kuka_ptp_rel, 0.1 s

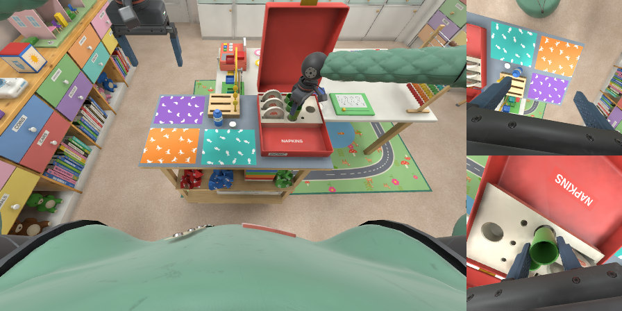R joints 89 54 -111 111 81 -70 14, 699 -281 854, 0 1 -100, -70 71 1, 43. L joints 92 55 -77 130 -80 100 -105, 578 202 1163, 0 0 -100, 0 100 0, 110. Torso joints 710. Base. Head 0 60. Camera 129 0 1451, 49 0 -87, 0 -100 0

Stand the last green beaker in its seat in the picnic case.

R: PTP_REL {A1 -0.09, A2 -0.07, A3 -0.10, A4 0.05, A5 -0.47, A6 0.03, A7 0.53}
R: GRIP(40.5)
